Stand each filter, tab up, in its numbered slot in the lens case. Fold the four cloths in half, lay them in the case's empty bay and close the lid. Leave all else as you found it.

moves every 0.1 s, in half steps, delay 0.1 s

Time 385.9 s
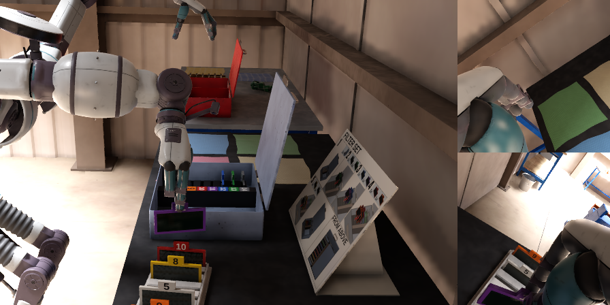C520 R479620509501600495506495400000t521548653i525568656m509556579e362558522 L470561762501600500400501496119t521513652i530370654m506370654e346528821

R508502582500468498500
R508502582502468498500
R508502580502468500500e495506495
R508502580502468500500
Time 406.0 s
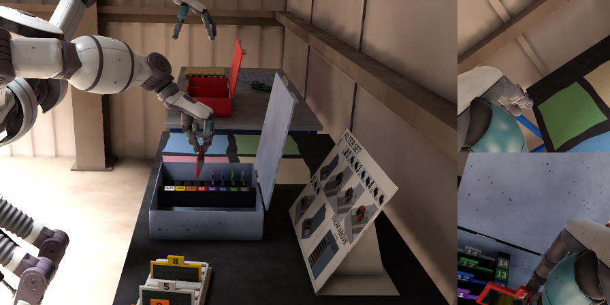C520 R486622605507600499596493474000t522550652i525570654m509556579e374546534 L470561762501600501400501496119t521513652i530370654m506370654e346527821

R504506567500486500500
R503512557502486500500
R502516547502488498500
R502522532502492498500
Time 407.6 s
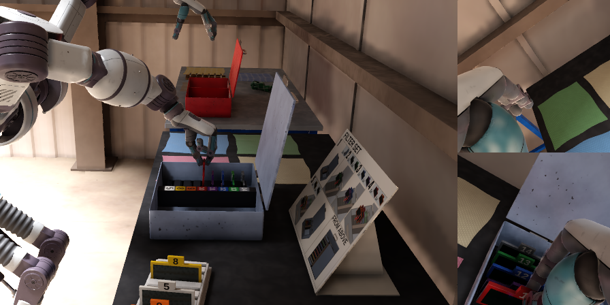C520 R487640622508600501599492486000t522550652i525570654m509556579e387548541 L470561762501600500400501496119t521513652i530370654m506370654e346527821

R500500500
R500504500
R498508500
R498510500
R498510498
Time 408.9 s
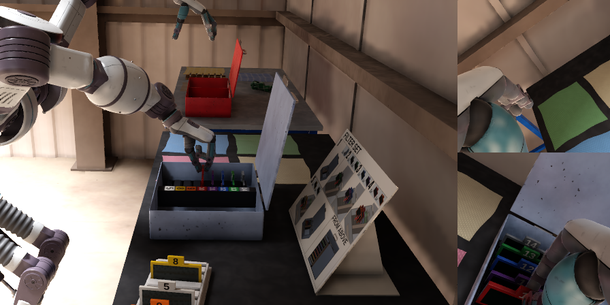C520 R487645622509600501599491487000t522549653i525570654m509556579e388550540 L470561762501600500400501496119t521513652i530370654m506370654e346527821

R500512500
R500510500
R500510500
R500510500
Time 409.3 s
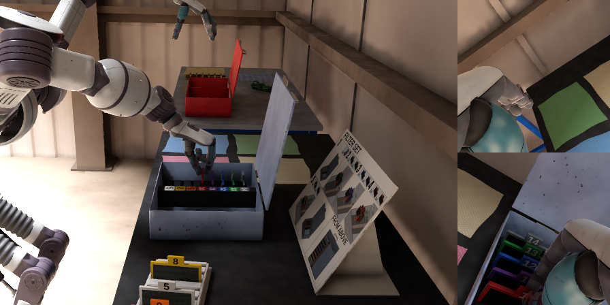C520 R487648622509600501599491486000t522549653i525570654m509556579e389551540 L470561762501600500400501496119t521513652i530370654m506370654e346527821

R500512500
R500512500
R500512500
R500500500
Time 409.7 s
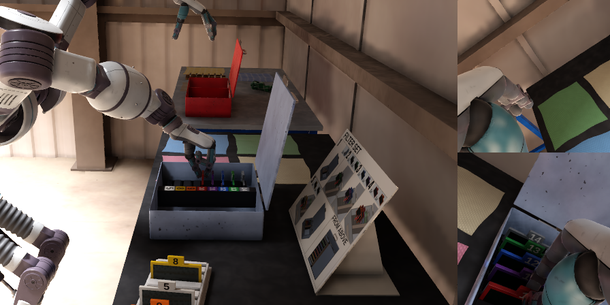C520 R487650622509600501599491487000t522549653i525570654m509556579e390552540 L470561762501600500400501496119t521513652i530370654m506370654e346527821

hold
hold
hold
hold
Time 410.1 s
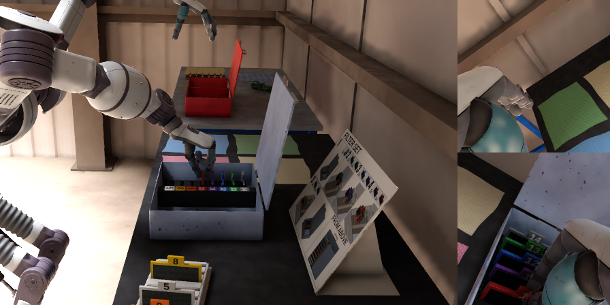C520 R487650622509600501599491487000t522549653i525570654m509556579e390552541 L470562762501600500400501496119t521513652i530370654m506370654e346527821

hold
Rt502509497i501491497
Rt500502500i500498500
Rt500499500i500501500
hold
Rt500499499i500501499
hold
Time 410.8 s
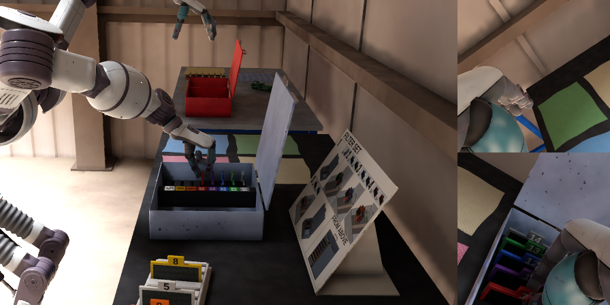C520 R487650622509600501599491487000t522547653i525572654m509556579e390552541 L470561762501600500400501496119t521513652i530370654m506370654e346527821

Rt501498500i500502500
hold
Ri500501500
Rt499497500i499500500m500499505
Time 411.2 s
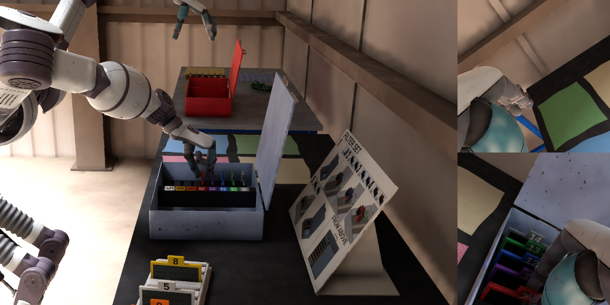C520 R487650622509600501599491487000t523546653i525573654m509556579e390552541 L470561762501600500400501496119t521513652i530370654m506370654e346527821

Ri499500501m500500507
Rt499497501m500500507
Ri500501501m500497506
R500496500m499499506
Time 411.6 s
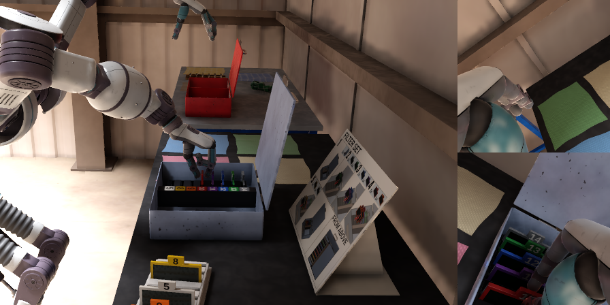C520 R487650622509600501599491487002t522542653i524574655m509554587e390552541 L470561762501600500400501496119t521513652i530370654m506370654e346527821

R498486500m499500505
R498478500
R496472500
R496470500m500500501
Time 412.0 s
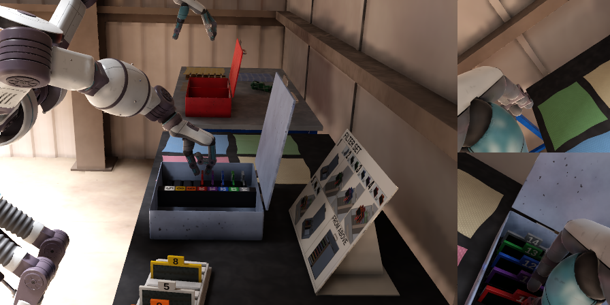C520 R486646622509600501599491487002t522542654i524574655m508554592e388550540 L470561762501600500400501496119t521513652i530370654m506370654e346527821

R496464500
R497456496
R495446487
R495446473500504500500e466492484
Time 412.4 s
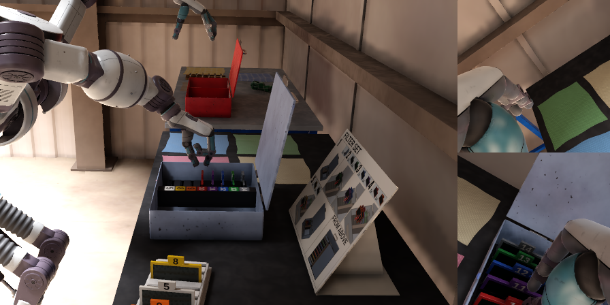C520 R485637621509600501599491487002t522542654i524574655m508554593e383547539 L470562762501600500400501496119t521513652i530370654m506370654e346527821

R495460457500510500500e466502478
R495478443500518500500e467508474
R495490427500524502500e465512472
R494496417500526502500e463518469
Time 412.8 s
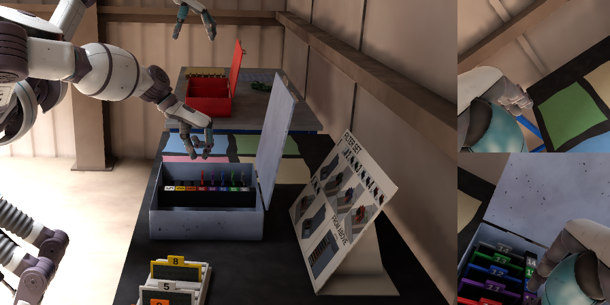C520 R484631609509600500596491475002t522542654i524574655m508554593e376548534 L470561762501600500400501496119t521513652i530370654m506370654e346527821

R495498411500526502500e462522467
R495498409498524500500e462524467
R495498407498524500500e463526469
R495496407498526502500e465526472
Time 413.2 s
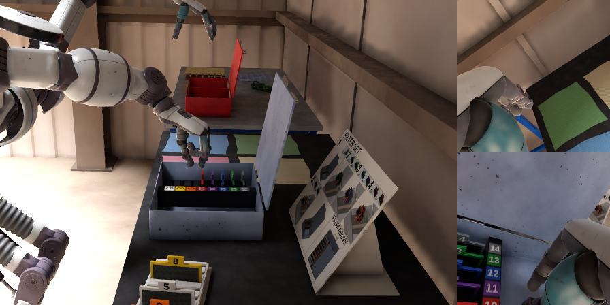C520 R482630590509600499591492459002t522542654i524574655m508554593e367554527 L470561762501600500400501496119t521513652i530370654m506370654e346527821

R495498407500526502500
R495498409500526500500
R495498407500526500500
R495496407498526502500
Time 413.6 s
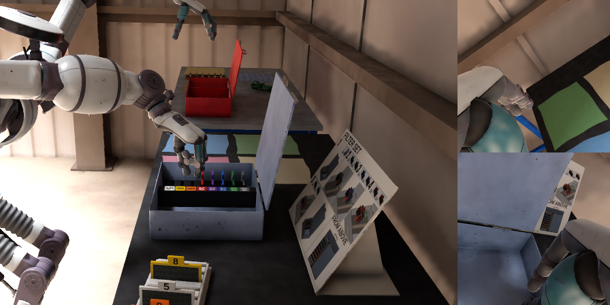C520 R481630571508600499581493442002t522542654i524574655m508554593e360560521 L470561762501600500400501496119t521513652i530370654m506370654e346528821

R495498407498524502500
R497498407498524502500e476530481
R497498407498526500500
R495498407498526500500
